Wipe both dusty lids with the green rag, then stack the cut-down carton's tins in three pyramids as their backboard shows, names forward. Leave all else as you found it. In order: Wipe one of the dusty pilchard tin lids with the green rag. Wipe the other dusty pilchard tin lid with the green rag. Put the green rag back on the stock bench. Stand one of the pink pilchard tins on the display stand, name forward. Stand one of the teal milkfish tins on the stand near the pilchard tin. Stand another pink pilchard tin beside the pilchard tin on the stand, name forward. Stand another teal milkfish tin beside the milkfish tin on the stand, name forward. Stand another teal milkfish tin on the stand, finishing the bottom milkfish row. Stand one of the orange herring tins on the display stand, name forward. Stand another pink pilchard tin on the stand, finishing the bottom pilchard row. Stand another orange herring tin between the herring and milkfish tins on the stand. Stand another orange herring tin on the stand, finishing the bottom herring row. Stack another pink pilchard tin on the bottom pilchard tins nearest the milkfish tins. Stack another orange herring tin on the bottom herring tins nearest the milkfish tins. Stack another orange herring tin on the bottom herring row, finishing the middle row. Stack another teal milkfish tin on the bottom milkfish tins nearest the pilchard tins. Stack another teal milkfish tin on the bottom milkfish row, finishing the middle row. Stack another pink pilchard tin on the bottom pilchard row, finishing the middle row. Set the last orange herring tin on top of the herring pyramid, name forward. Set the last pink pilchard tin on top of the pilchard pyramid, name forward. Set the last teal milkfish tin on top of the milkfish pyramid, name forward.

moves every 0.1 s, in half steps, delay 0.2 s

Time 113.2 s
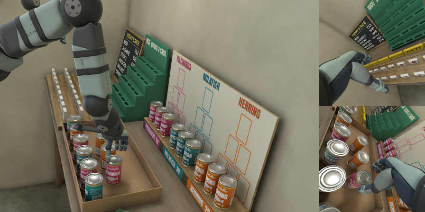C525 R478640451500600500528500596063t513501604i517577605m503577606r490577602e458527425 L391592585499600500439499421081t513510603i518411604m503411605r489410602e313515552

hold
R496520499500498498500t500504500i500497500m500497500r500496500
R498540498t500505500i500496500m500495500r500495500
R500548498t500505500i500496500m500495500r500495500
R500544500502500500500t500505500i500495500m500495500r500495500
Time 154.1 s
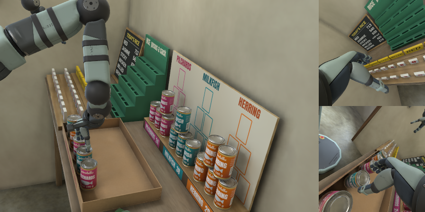C525 R452640460501600501446500584063t513501605i518577605m504577606r490577602e458532458 L391592586499600500439499421081t513510603i518411604m503411605r489410602e313515552

hold
hold
hold
R497518496t500502500i500497500m500497500r500497500
R497538494498502502500t500504500i500495500m500496500r500496500
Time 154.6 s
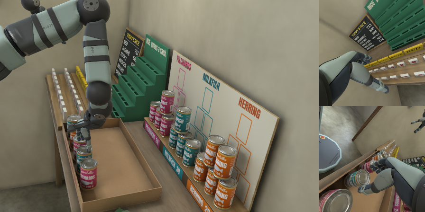C525 R452640460501600501445500584063t513501605i518577605m504577606r490577602e458532458 L391592586499600500439499421081t513510603i518411604m503411605r489410602e313515552

R497548496m500495500r500496500
R498546498500500500500t500504500i500495500m500495500r500495500
R500528498t500504500i500495500m500495500r500496500
Rt500504500i500499500m500495500r500495500
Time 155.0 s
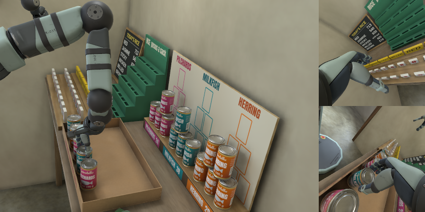C525 R452646460499600500446500584056t513504605i518573605m504574606r490574602e461538457 L391592586499600500439499421081t513510603i518411604m503411605r489410602e313515552

Rt500504500i500501500m500500499r500495500
Rt500504500r500495500
Ri500496500m500497499r500496500
Rt500512499i500491500m500494500
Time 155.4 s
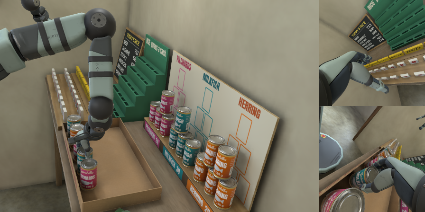C525 R452650460500600500446500584050t513508605i518571605m504570606r490568602e462542457 L391592586499600500439499421081t513510603i518411604m503411605r489410602e313515552

Rt501521497i500487499m500491499
Rt501522496i500488498
R498496498t501524495i499486498m500491498r500499500
R498478498m500490498r500497500
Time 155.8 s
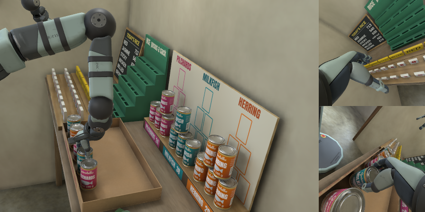C525 R452650460500600500446500584046t513510605i518568606m503569605r490564602e462542457 L391592586499600500439499421081t513510603i518411604m503411605r489410602e313515552

R498454500
R505424503500506500500r500496499
R517408503500516500500
R548418507500530500500
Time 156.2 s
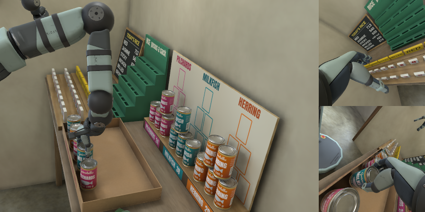C525 R453646460500600500446500584045t513511605i518568605m503569605r490564603e461538457 L391592585499600500439499421081t513510603i518411604m503411605r489410602e313515552

R579440509500544500500
R600458511500554500500
R606464512500558500500
R607466514500560500500
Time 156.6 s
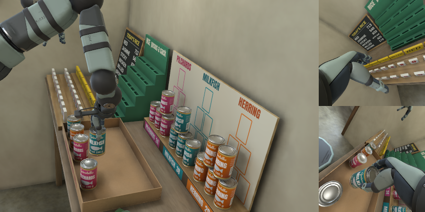C525 R465629462500600500469500595045t513510605i517568605m503569605r489563602e454524453 L391592586499600500439499421081t513510603i518411604m503411605r489410602e313515552

R603464515502560498500
R600462513502560498500
R600462513500560498500
R603464515500560498500
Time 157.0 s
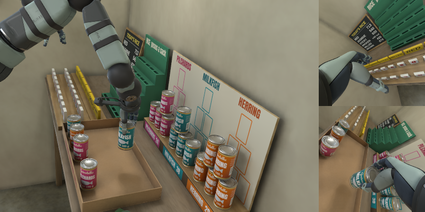C525 R486623464499600500506500600045t513510605i517568605m503569605r489563602e453521447 L391593585499600500439499421081t513510603i518411604m503411605r489410602e313515552

R605464514500560498500
R605466516500558498500
R601472519500554500500
R594482523500540500500
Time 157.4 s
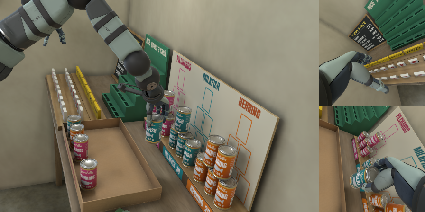C525 R511615468500600500552500585045t513510605i517568605m503569605r489563602e452520447 L391592585499600500439499421081t513510603i518411604m503411605r489410602e313515552

R584492525500526498500
R563500522500512498500
R542502516
R520500508
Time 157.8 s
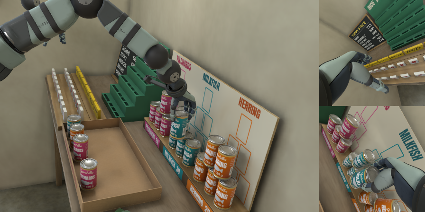C525 R531612473500600500572500569045t513510605i517568605m503569605r489563602e456525449 L391592586499600500439499421081t513510603i518411604m503411605r489410602e313515552

R505498505
Rt499524495
hold
R498496498
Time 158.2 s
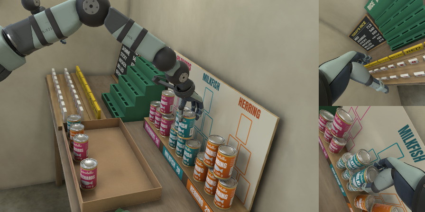C525 R535613475500600500572501569045t513510605i517568605m503569605r489563602e459530449 L391592585499600500439499421081t513510603i518411604m503411605r489410602e313515552

hold
R498498500
R507498505
R516500509
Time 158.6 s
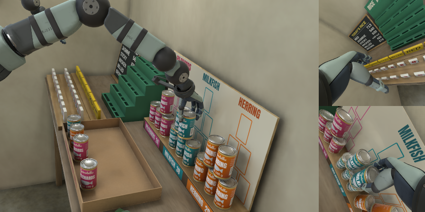C525 R535613475500600500572500569045t512510604i517568605m503569605r489563602e459530449 L391592585499600500439499421081t513510603i518411604m503411605r489410602e313515552

R518506511
R516510509
R507512505
R500510500
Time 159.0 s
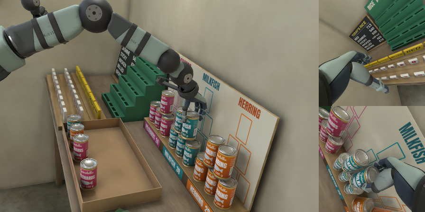C525 R539615476500600500572500569045t512510604i517568605m503569605r489563602e461533449 L391592585499600500439499421081t513510603i518411604m503411605r489410602e313515552

R496506499t501523496m501491498r500498500
hold
hold
hold
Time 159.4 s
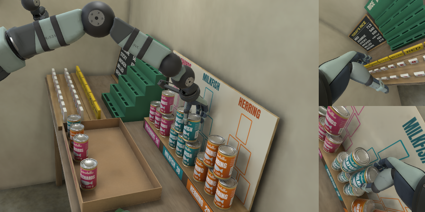C525 R540617477500600500573500569045t512510604i517568605m503569605r489563602e462536449 L391592585499600500439499421081t513510603i518411604m503411605r489410602e313515552

R498498500t501518497i500490499m500493499
R498496500t500506500i500497500m500498500r500499500
Rt500499500i500501500m500501500r500501500
hold
Ri500501500m500501500r500502500
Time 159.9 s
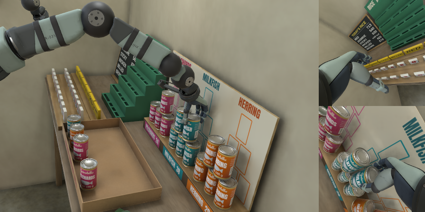C525 R540617477500600500573500569047t512509605i518568605m503569605r489563602e463536449 L391592585499600500439499421081t513510603i518411604m503411605r489410602e313515552

Rt499500500i500501500m500501500r500502500
Rt500498500i500503500m500503500r500504500
Rt500493500i500507500m500506500r500508500
R496496499t500492500i500508500m500508500r500512500
R494496499t500495500i500505500m500505500
Rt501499500m500502500
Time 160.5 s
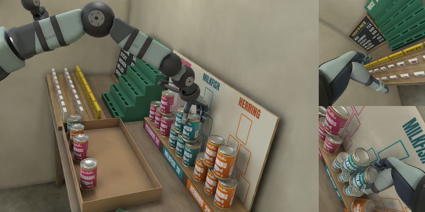C525 R540617477500600500573500569055t512505605i518572606m503573605r489568602e463536449 L391592585499600500439499421081t513510603i518411604m503411605r489410602e313515552

hold
hold
R498474500
R493452497
R469438488
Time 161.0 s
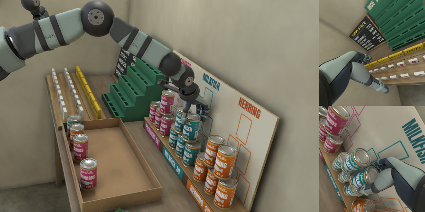C525 R540617477500600500573500569064t513501605i518577606m503578605r489578602e462536449 L391592585499600500439499421081t513510603i518411604m503411605r489410602e313515552

R443444476502498500500
R418468465502486500500
R402502458500472500500e471458495
R398528455498456500500
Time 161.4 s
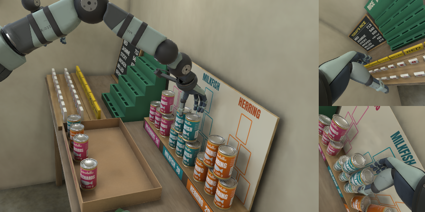C525 R535606475500600500572500569064t513501605i518577606m503578605r489578602e457526448 L391592585499600500439499421081t513510603i518411604m503411605r489410602e313515552

R400542456498444500500
R402548458500438502500
R400548458500436502500
R400548456500436502500
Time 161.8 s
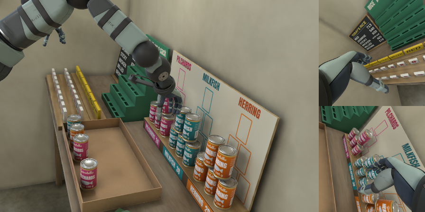C525 R517609467501600500554500584064t513501605i518577606m503578605r489578602e453519445 L391592585499600500439499421081t513510603i518411604m503411605r489410602e313515552

R398548457500436500500
R400546458500438500500
R402546458498438500500e516524499
R402548458498438500500e514522497
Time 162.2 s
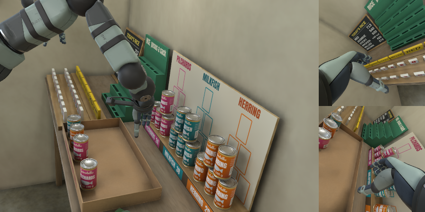C525 R494620457500600501505499600064t513501605i518577606m503578605r489578602e456523442 L391592585499600500439499421081t513510603i518411604m503411605r489410602e313515552

R402546458500440500500
R407542461500452500500
R416540465500466500500
R441538477498480500500
